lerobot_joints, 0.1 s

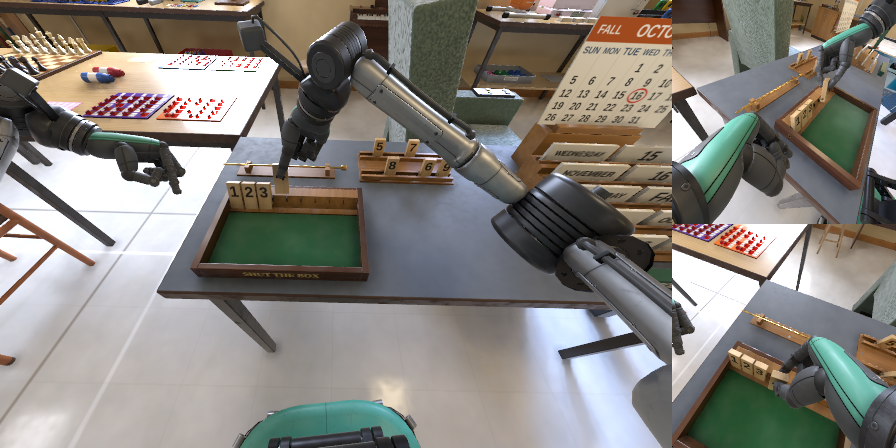R joints 88 19 -58 89 62 -86 73, 586 60 114, -29 44 -85, 94 -1 -33, 1, tips 15 34 124, 16 56 125, 7 45 63, -10 42 56, -22 42 51. L joints 68 42 -21 66 97 -102 -10, 573 273 84, -53 -48 -70, -75 65 13, 0, tips 21 -44 81, 18 -48 125, 6 -43 74, -10 -40 66, -22 -39 60. Torso joints 115. Base. Head -5 33. Camera 220 -7 387, 63 -7 -77, -8 -100 3
{"right_j1.pos": 88.0, "right_j2.pos": 18.5, "right_j3.pos": -57.5, "right_j4.pos": 89.4, "right_j5.pos": 61.9, "right_j6.pos": -86.3, "right_j7.pos": 73.0, "right_grip.pos": 1, "right_thumb_x.pos": 15.1, "right_thumb_y.pos": 34.2, "right_thumb_z.pos": 123.9, "right_index_x.pos": 16.5, "right_index_y.pos": 56.2, "right_index_z.pos": 125.3, "right_middle_x.pos": 6.8, "right_middle_y.pos": 44.7, "right_middle_z.pos": 62.6, "right_ring_x.pos": -10.5, "right_ring_y.pos": 42.3, "right_ring_z.pos": 56.2, "right_little_x.pos": -22.1, "right_little_y.pos": 42.2, "right_little_z.pos": 50.7, "left_j1.pos": 67.7, "left_j2.pos": 41.8, "left_j3.pos": -20.6, "left_j4.pos": 65.6, "left_j5.pos": 96.8, "left_j6.pos": -101.6, "left_j7.pos": -10.1, "left_grip.pos": 0, "left_thumb_x.pos": 21.0, "left_thumb_y.pos": -44.0, "left_thumb_z.pos": 80.5, "left_index_x.pos": 17.5, "left_index_y.pos": -48.1, "left_index_z.pos": 124.7, "left_middle_x.pos": 6.2, "left_middle_y.pos": -43.2, "left_middle_z.pos": 74.3, "left_ring_x.pos": -9.6, "left_ring_y.pos": -40.3, "left_ring_z.pos": 66.1, "left_little_x.pos": -22.0, "left_little_y.pos": -38.5, "left_little_z.pos": 59.8, "t1.pos": 115.3, "forward.pos": 0.0, "left.pos": 0.0, "turn_left.pos": 0.0, "pan.pos": -4.9, "tilt.pos": 32.9}

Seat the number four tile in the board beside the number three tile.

{"right_j1.pos": 85.5, "right_j2.pos": 17.5, "right_j3.pos": -59.0, "right_j4.pos": 89.1, "right_j5.pos": 59.9, "right_j6.pos": -83.8, "right_j7.pos": 73.5, "right_grip.pos": 0, "right_thumb_x.pos": 16.2, "right_thumb_y.pos": 44.7, "right_thumb_z.pos": 120.6, "right_index_x.pos": 18.0, "right_index_y.pos": 46.2, "right_index_z.pos": 121.9, "right_middle_x.pos": 6.7, "right_middle_y.pos": 44.7, "right_middle_z.pos": 62.6, "right_ring_x.pos": -10.7, "right_ring_y.pos": 42.5, "right_ring_z.pos": 56.1, "right_little_x.pos": -21.7, "right_little_y.pos": 42.2, "right_little_z.pos": 50.5, "left_j1.pos": 67.7, "left_j2.pos": 41.8, "left_j3.pos": -20.6, "left_j4.pos": 65.7, "left_j5.pos": 96.8, "left_j6.pos": -101.6, "left_j7.pos": -10.1, "left_grip.pos": 0, "left_thumb_x.pos": 21.4, "left_thumb_y.pos": -44.3, "left_thumb_z.pos": 80.6, "left_index_x.pos": 17.1, "left_index_y.pos": -48.1, "left_index_z.pos": 124.2, "left_middle_x.pos": 6.2, "left_middle_y.pos": -43.2, "left_middle_z.pos": 74.2, "left_ring_x.pos": -9.6, "left_ring_y.pos": -40.4, "left_ring_z.pos": 66.0, "left_little_x.pos": -22.0, "left_little_y.pos": -38.6, "left_little_z.pos": 59.7, "t1.pos": 115.3, "forward.pos": 0.0, "left.pos": 0.0, "turn_left.pos": 0.0, "pan.pos": -4.9, "tilt.pos": 32.9}
